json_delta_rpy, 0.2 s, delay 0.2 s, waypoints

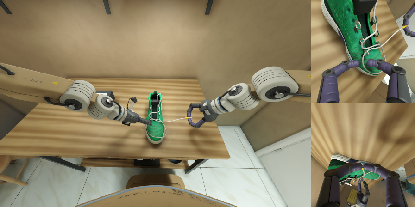R 391 -160 89, 21 49 -84, -96 -5 -27, 1, tips 0 -10 130, 0 8 131. L 379 41 67, 20 -61 -77, -49 -74 46, 15, tips 0 16 130, 0 -16 131. Base. Head 0 48. Camera 105 -1 520, 67 0 -75, 0 -100 0

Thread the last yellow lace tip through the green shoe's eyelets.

{"right": {"position": {"x": 5.8, "y": -7.9, "z": 1.1}, "rotation": {"roll": 0.5, "pitch": 0.1, "yaw": 0.5}, "grip": 0.00, "thumb": {"thumb_x": 0.0, "thumb_y": 5.7, "thumb_z": -3.1}, "index": {"index_x": 0.0, "index_y": -8.2, "index_z": -4.3}}, "left": {"position": {"x": -3.6, "y": 10.3, "z": 14.1}, "rotation": {"roll": -0.1, "pitch": 0.3, "yaw": -0.1}, "thumb": {"thumb_x": 0.0, "thumb_y": -0.1, "thumb_z": 0.0}, "index": {"index_x": 0.0, "index_y": 0.3, "index_z": -0.1}}, "base": {"forward": 0.1, "left": 0.1, "turn_left": 0.0}, "head": {"pan": 0.0, "tilt": -0.1}}
